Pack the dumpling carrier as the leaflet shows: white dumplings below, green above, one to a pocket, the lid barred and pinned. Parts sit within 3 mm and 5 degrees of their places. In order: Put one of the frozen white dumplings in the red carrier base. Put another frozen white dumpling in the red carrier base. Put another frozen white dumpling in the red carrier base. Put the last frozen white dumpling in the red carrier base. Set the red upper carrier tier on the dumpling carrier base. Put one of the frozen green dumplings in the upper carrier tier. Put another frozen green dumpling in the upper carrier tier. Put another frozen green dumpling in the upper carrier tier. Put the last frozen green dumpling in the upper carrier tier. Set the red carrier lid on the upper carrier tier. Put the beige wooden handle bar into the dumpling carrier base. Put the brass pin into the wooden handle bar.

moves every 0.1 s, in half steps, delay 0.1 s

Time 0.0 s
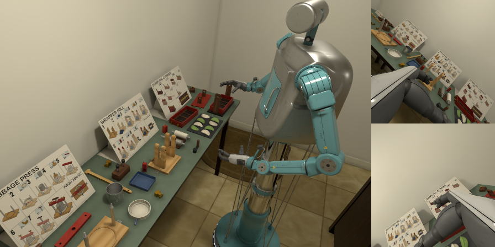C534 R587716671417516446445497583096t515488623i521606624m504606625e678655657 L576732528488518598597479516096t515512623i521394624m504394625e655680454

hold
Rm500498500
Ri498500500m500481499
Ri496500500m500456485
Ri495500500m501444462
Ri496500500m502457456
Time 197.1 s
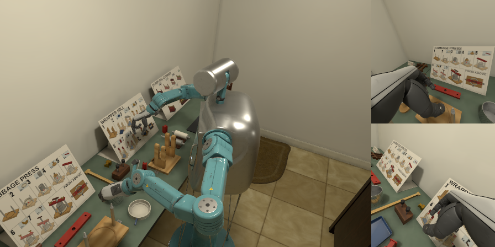C534 R450742564497595470401500510015t515526624i515568626m506544574e518710635 L439729438479587545590500543026t515481624i515425625m506456574e530680381

B520553514
B519550513
B518547512
B517545512
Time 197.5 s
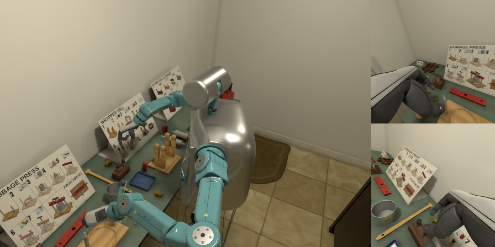C534 R436742533498595470400500506015t515526624i515568626m506544574e499710605 L432729406476587544588500547026t515481624i515425625m506456574e524680352

B516542511
B515538510
B514534509
B512531509
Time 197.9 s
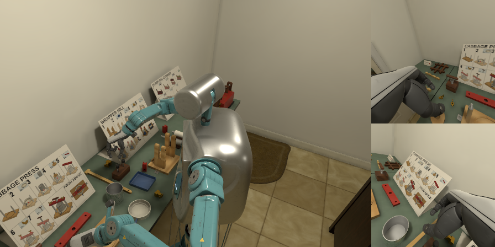C534 R428742514499595470400500503015t515526624i515568626m506544574e490710590 L427730387475587543587500550026t515481624i515425625m506456574e522680338

B510528508
B509524506
B508520505
B507516504
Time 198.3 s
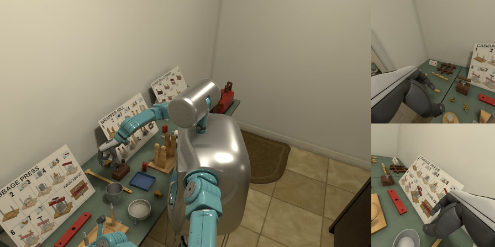C534 R422742497500595470400500500015t515526624i515568626m506544574e482710574 L425729370474587543585500552026t515481624i515425625m506456574e520680323

B505512503
B503508502
B501504501
hold
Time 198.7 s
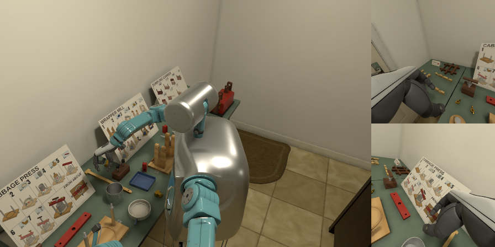C534 R419742492500595470400500499015t515526624i515568626m506544574e479710570 L423729365474587542585500553026t515481624i515425625m506456574e519680319

hold
hold
hold
R488510514501492498500
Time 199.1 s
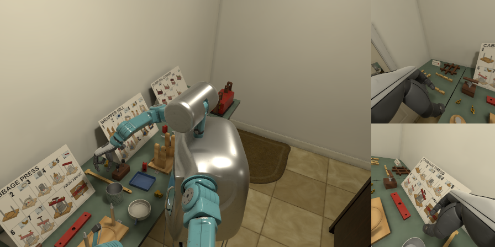C534 R419742492500595470400500499015t515526624i515568626m506544574e479710570 L424729365474587542585500553026t515481624i515425625m506456574e519680319

R479526532501480498500
R478548549502464496500
R482570558503448495500
R492584561504438496500
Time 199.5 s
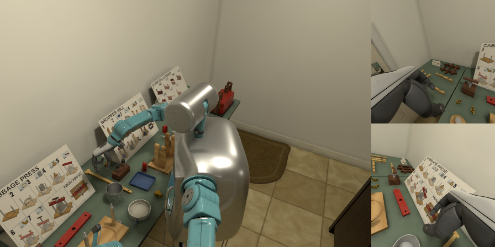C534 R416750499508596472402503480015t515526624i515568626m506544574e484707575 L424729365474587542585500553026t515481624i515425625m506456574e519680319

R503590557504434497500
R504592555505432498500
R498592553505430498500
R487588554505432498500
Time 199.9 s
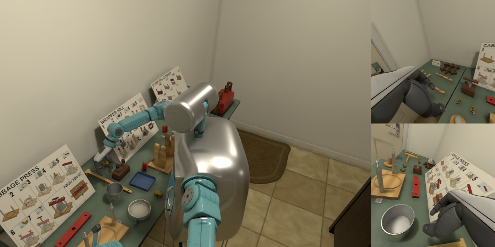C534 R416769512522596482422506437015t515526624i515568626m506544574e483709572 L424729365474587542585500553026t515481624i515425625m506456574e519680319

R475582555507438499500
R470564547506452501500
R473544536504468500500
R482524522502484501500
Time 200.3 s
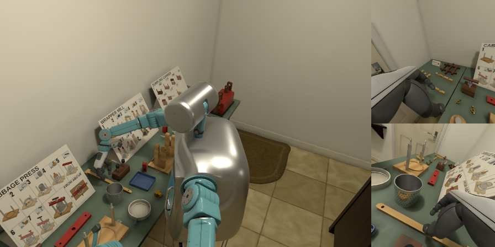C534 R412784523528596495453509412015t515526624i515568626m506544574e472715560 L423729365474587542585500553026t515481624i515425625m506456574e519680319

R493508510502494501500
hold
hold
hold
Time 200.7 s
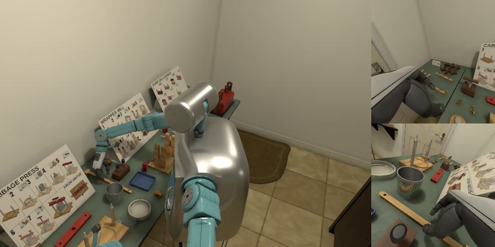C534 R410786525528596497457510410015t515526624i515568626m506544574e471715558 L424729365474587542585500553026t515481624i515425625m506456574e519680319

hold
hold
R501500503
hold
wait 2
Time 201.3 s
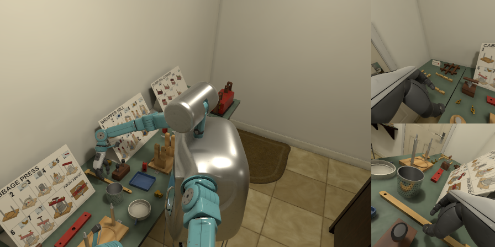C534 R410786525528596497457510410015t515526624i515568626m506544574e471715558 L424729365474587542585500553026t515481624i515425625m506456574e519680319

R500516500
R502532501
R503538499
R500532500
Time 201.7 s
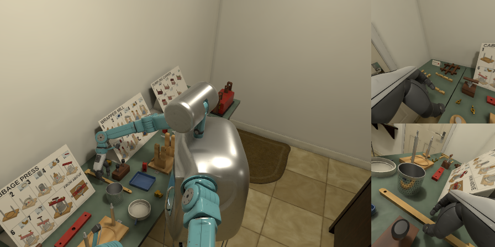C534 R411790525528596497457510410015t515526624i515568626m506544574e470717557 L424729365474587542585500553026t515481624i515425625m506456574e519680319

R500524500
R500518500
R500510500
hold
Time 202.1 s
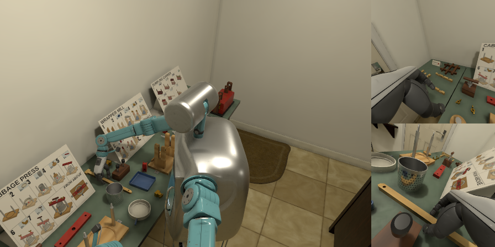C534 R411795525528596497457510410014t515526624i515567625m506544574e469719553 L424729365474587542585500553026t515481624i515425625m506456574e519680319

hold
Rt500505500i500495500
hold
Ri500495500
Rt500504500i501494500
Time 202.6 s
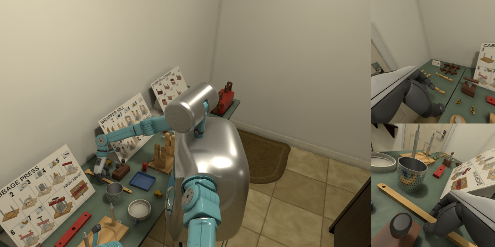C534 R411795525527596497457510410009t515530624i515563626m506544574e469719553 L424729365474587542585500553026t515481624i515425625m506456574e519680319

Rt500504500i501495500
Rt500504500i501494500
Rt500501500i500497499
Rt501506498i501492497m500500498
Rt501511496i502488495m500500497
